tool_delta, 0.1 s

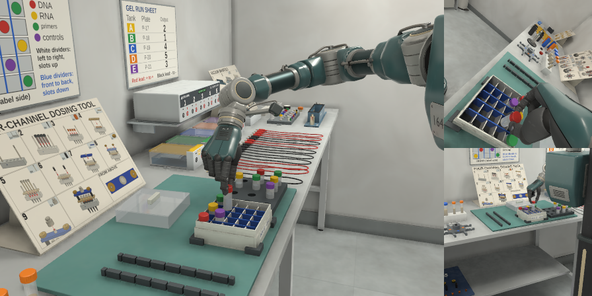R 8 332 811, -1 100 -1, -36 -1 -93, 8, tips 15 31 124, 15 63 125, 6 45 63, -10 43 55, -22 42 50. Camera 439, 0 28 96, 100 2 0

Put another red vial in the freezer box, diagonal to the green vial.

R500500514500500500492t501510497i501491497m500500500r500500500l500500500
